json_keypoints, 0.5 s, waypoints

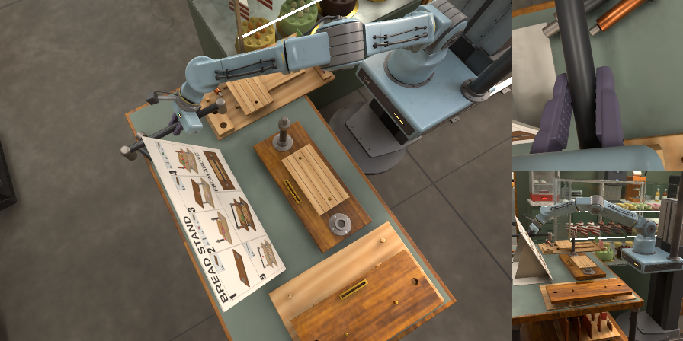R 850 -146 122, 68 -1 -74, 0 -100 1, 20. Base. Camera 799 329 853, -11 -30 -95, -87 49 -5
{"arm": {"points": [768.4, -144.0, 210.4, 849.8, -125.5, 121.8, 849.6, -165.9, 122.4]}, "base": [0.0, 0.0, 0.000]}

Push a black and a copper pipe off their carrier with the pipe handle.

{"arm": {"points": [778.0, -158.5, 172.8, 859.0, -150.5, 84.2, 858.9, -170.5, 84.5]}, "base": [-0.1, 0.0, 0.000]}
